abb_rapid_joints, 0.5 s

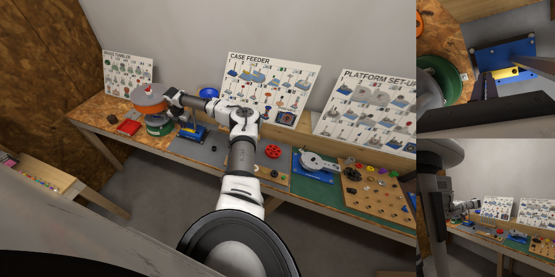R joints -2 87 -99 74 79 -79 79, 752 386 63, 18 -1 -98, 0 -100 1, 6. Torso joints 669. Base. Camera 242 29 674, 60 24 -77, 37 -93 0
MoveAbsJ [-2.4,86.8,-98.9,74.2,79.0,-78.7,78.8], vmax, fine, tool0;
g_MoveTo 5.6;
Set_torso [668.8];
Set_base [0.0,0.0,0.0];

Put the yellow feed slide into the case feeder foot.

MoveAbsJ [-2.4,86.4,-99.1,74.1,78.6,-78.4,78.9], vmax, fine, tool0;
g_MoveTo 4.8;
Set_base [0.0,-0.1,0.0];
